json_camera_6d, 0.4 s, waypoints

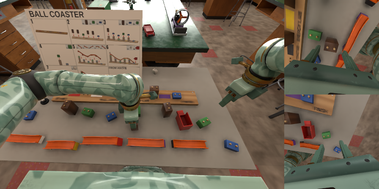R 348 26 432, 1 60 80, 92 -32 23, 50. L -39 102 476, 1 59 81, 8 80 -59, 72. Base. Head 1 54. Camera 1320, 0 -59 -81
{"right": {"position": [0.348, 0.026, 0.432], "rotation": [-0.399, -0.734, 0.549, 0.917, -0.324, 0.233], "gripper": 0.050}, "left": {"position": [-0.039, 0.102, 0.476], "rotation": [0.997, -0.069, 0.036, 0.077, 0.804, -0.590], "gripper": 0.072}, "base": [0.000, 0.000, 0.000], "head": [0.023, 0.944]}

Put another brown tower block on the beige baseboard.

{"right": {"position": [0.347, 0.026, 0.432], "rotation": [-0.399, -0.734, 0.549, 0.917, -0.324, 0.233], "gripper": 0.050}, "left": {"position": [-0.039, 0.134, 0.524], "rotation": [0.997, -0.060, 0.049, 0.077, 0.808, -0.584], "gripper": 0.072}, "base": [0.000, 0.000, 0.000], "head": [0.023, 0.944]}
